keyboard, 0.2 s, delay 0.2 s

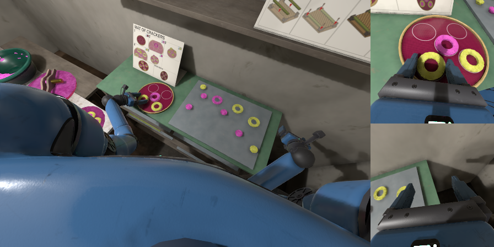R 550 612 222, 52 59 62, 77 0 -64, 94. L -310 744 548, 61 58 54, 66 0 -75, 71. Camera 772, 0 91 42, 100 0 0

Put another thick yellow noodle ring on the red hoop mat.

L> z9
